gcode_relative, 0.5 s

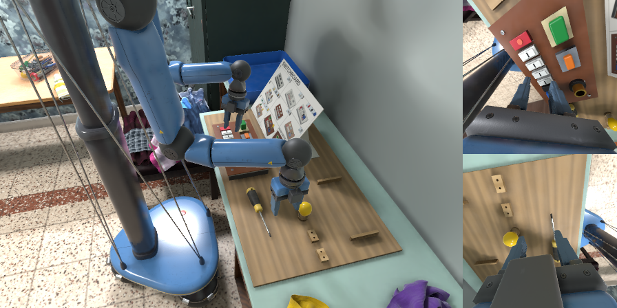R 418 -374 941, 0 -1 -100, -100 -9 0, 58. L 342 47 930, -17 -17 -97, 80 -59 -4, 37. Base. Camera 153 -868 1681, 14 70 -69, 98 -20 0

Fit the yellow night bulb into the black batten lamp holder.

T1 G91 G1 X79.1 Y31.0 Z-20.7 A0.3 B0.1 C3.5 S58.2
T2 G91 G1 X3.1 Y115.5 Z5.6 A5.1 B-3.2 C10.6 S37.3
